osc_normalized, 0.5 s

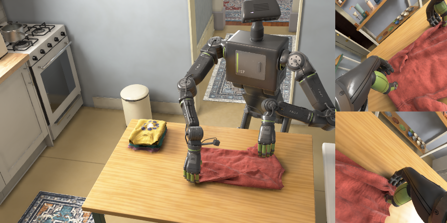R 624 -37 21, -23 -7 -97, 93 26 -24, 35, tips 15 22 124, 21 71 125, 4 72 125, -12 73 122, -28 74 109. L 415 198 102, -1 -1 -100, -96 -27 1, 30, tips 15 -24 125, 21 -69 125, 4 -69 125, -13 -70 121, -27 -72 109. Base. Camera 1804 674 1352, -67 -48 -56, -53 84 -9

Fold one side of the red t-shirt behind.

[0.157, 0.035, -0.002, 0.009, -0.055, 0.001, 0.26, 0.000, 0.000, 0.000, 0.005, 0.006, -0.001, 0.000, 0.000, 0.000, 0.000, 0.000, 0.000, 0.000, 0.000, 0.000, 0.000, 0.000, 0.000, 0.000, 0.000, 0.000, 0.37, 0.000, 0.000, 0.000, 0.000, 0.000, 0.000, 0.000, 0.000, 0.000, 0.000, 0.000, 0.000, 0.000, 0.000, 0.000, 0.000, 0.000, 0.000]
